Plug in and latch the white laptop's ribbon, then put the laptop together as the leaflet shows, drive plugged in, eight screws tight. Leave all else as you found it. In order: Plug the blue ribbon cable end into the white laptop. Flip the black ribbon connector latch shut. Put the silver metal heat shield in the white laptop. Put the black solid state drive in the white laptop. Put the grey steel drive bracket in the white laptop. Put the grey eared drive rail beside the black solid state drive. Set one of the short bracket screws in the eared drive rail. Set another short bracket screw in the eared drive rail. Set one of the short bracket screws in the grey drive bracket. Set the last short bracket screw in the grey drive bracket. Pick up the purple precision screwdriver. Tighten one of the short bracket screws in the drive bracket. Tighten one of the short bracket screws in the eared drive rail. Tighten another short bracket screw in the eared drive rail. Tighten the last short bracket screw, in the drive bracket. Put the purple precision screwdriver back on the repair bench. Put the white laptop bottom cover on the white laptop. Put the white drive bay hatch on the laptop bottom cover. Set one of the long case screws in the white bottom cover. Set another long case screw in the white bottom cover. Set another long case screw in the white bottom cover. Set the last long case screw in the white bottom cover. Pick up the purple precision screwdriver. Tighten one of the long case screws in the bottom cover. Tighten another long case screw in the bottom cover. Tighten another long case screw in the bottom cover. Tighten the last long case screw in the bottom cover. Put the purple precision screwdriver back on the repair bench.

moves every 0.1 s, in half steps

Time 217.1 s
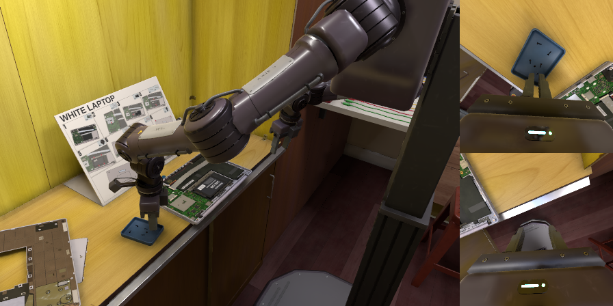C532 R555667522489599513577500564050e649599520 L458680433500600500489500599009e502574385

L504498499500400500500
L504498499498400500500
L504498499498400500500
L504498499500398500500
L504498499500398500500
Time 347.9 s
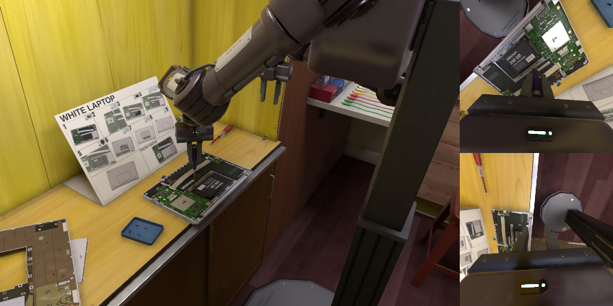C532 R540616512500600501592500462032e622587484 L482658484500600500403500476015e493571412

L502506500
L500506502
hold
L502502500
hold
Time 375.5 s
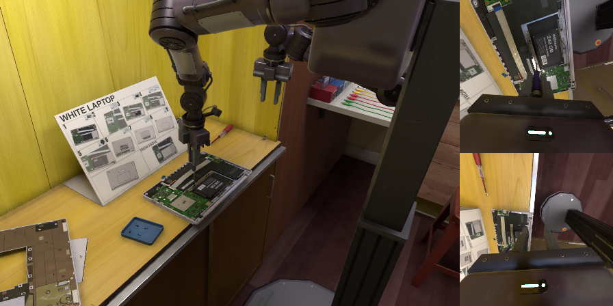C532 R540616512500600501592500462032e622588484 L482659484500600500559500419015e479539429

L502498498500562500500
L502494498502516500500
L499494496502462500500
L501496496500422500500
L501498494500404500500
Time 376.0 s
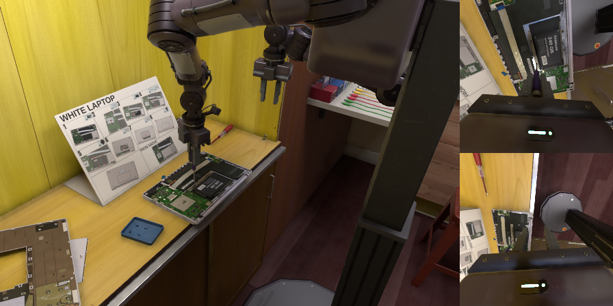C532 R540616513500600501592500462032e622588484 L482658484500600500569500428015e478540428

L501498496500400500500
L502500498500398500500
L503500497500398500500
L503500497500400500500
L504498499500400500500
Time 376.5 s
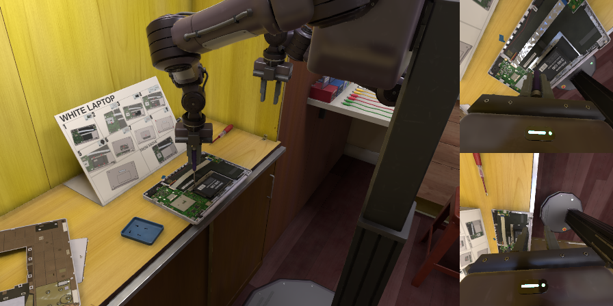C532 R540616513500600501592500462032e622588484 L482658484500600500599500515015e479548421

L504498499500400500500
L502500498500400500500
L502500498500400500500
L504500499500398500500
L504498499498398500500
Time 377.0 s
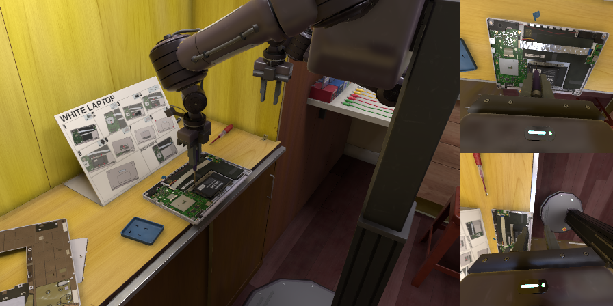C532 R540616513500600501592500462032e622588484 L483658484500600500553500585015e482556417

L502498500498400500500e512516499
L502498502500400502500
L502500502500400502500
L502500500500400500500
L502498500500398500500
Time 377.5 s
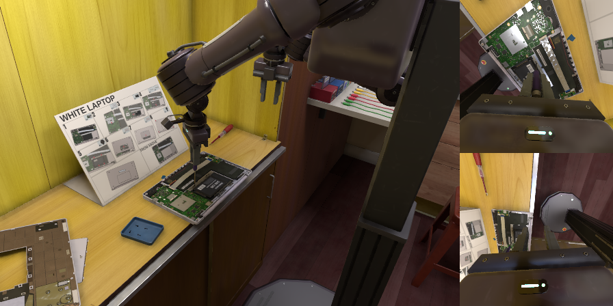C532 R540616513500600501592500462032e622588484 L483658484500600500453500588015e485562415

L500498500500398500500
L500500500500400500500
L502500500500400500500
L502498500500400502500
L500498500500400502500
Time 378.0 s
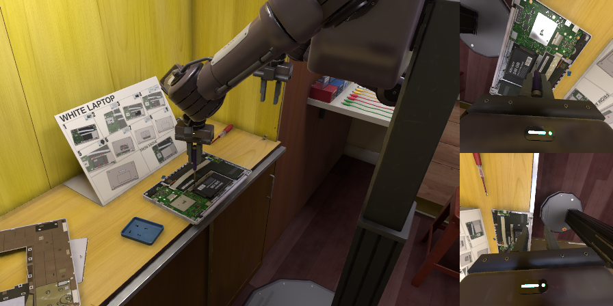C532 R540616513500600501592500462032e622588484 L482658484500600500401500512015e491568413

L500500500500406500500
L500504498500442500500
L502506498500480500500
hold
hold
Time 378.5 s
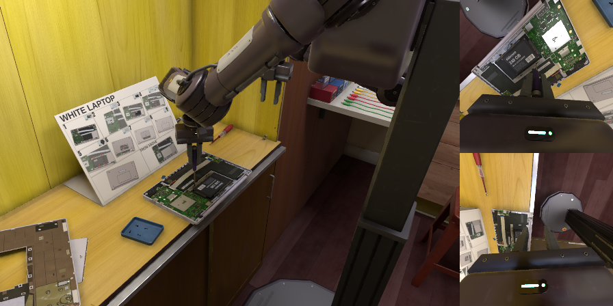C532 R540616512500600501592500462032e622588484 L482659484500600499403500476015e494571413

L502504498502544500500
L503504497502586500500
L503504497500602500500
L503504497500604500500e476472511
L502504498500604500500
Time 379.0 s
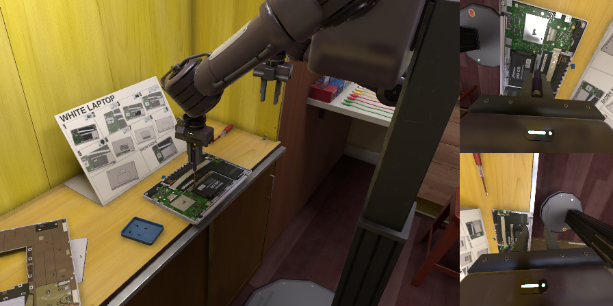C532 R540616512500600501592500462032e622588484 L482659484500600500414500551015e489567414

L503504497502604500500
L503504497502604500500
L502504498500604500500
L502504498500604500500
L501504496500604500500
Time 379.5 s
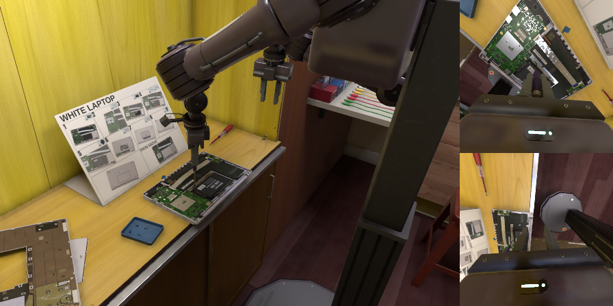C532 R540616512500600501592500462032e622588484 L482659484500600499483501599015e485560416

L501504496502604500500
L501504496502604500500
L502504498500604500500
L502504498500606502500
L502504498500606500500
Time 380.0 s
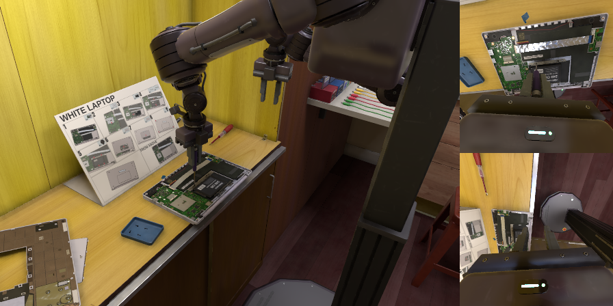C532 R540616512500600501592500462032e622588484 L482659484500600500578500563015e481553420

L499504496500604500500
L499504496502604500500
L502504498502604500500e492468522
L502504498500604500500
L502504498500604500500
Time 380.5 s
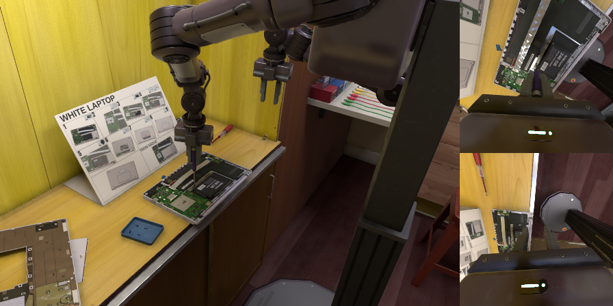C532 R540616512500600501592500462032e622588484 L482659484500600500596500473015e479545425

L500504498500604500500
L500504498500604500500
L500504498500604500500e503486516
L502502498502598500500
L502498498502562500500
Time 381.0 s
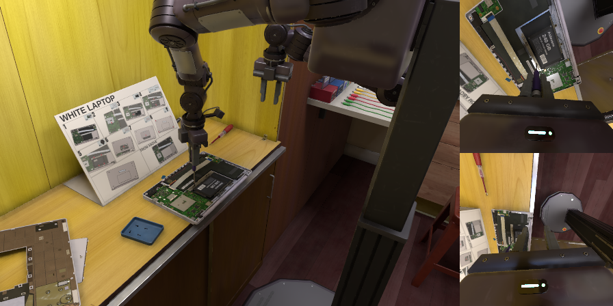C532 R540616513500600501592500462032e622588484 L482659484500600500539500408015e479538430

L500494498500516500500
L499494496500462500500
L501496496500420500500
L503498495500404500500
L501498496500400500500
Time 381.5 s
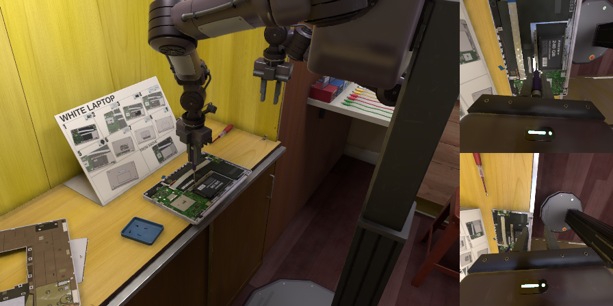C532 R540616513500600501592500462032e622588484 L482658484500600500581500442015e478541426

L501500496500400502500
L503500497500398502500
L503498497500400500500
L502498498500400500500
L503500497500400500500
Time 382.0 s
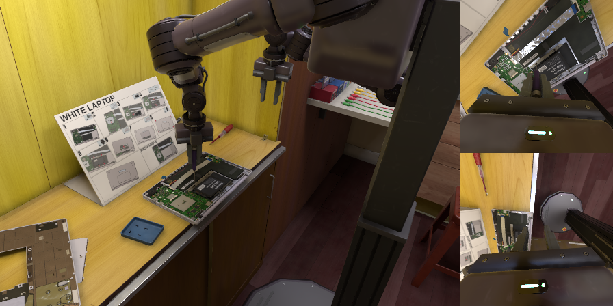C532 R540616513500600501592500462032e622588484 L482658484500600500594500533015e479549421

L503500497500398500500
L504500499500398500500
L504500501500400500500
L502498500500400500500
L502498500500400500500e511518496
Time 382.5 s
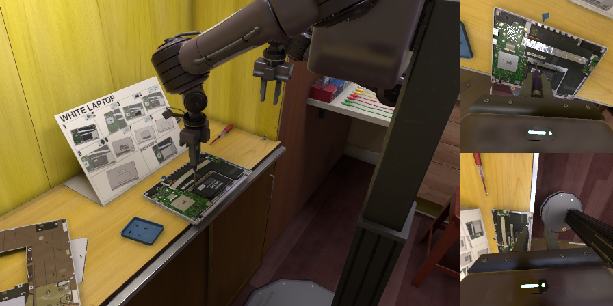C532 R540616513500600501592500462032e622588484 L483658484500600500527500596015e482557417

L502500500500400500500
L502500502500398500500
L502498500500398500500
L502498500500400500500
L500500500500400502500
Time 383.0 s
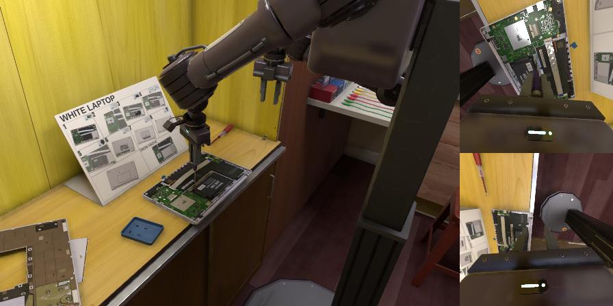C532 R540616513500600501592500462032e622588484 L483658484501600500445500583015e486563414

L500500500500398500500
L500498500500400500500
L502498500500400500500
L502500500500398500500
L500500500500406500500
